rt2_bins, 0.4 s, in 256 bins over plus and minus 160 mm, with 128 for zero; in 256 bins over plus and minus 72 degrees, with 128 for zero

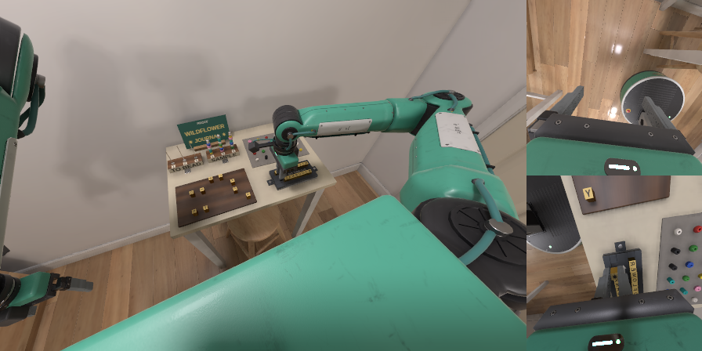R 438 -244 72, 0 0 -100, 100 -7 0, 13. L 343 419 34, 0 0 -100, 0 -100 0, 110. Base. Head -24 53. Camera 121 -33 562, 54 -25 -80, -41 -91 0

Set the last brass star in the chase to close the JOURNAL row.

0 128 126 122 128 128 128 255 128 128 128 128 128 128 0 128 128 128 128 128
